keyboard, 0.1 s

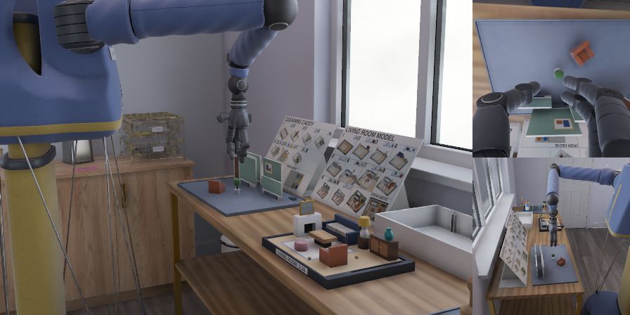R 3 345 1958, -1 100 2, -35 -2 94, 38, tips 0 -31 176, 15 30 178, -15 29 179. Base. Camera 508, 0 18 98, 100 2 0

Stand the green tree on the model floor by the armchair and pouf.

> a1 f11 w5 e1
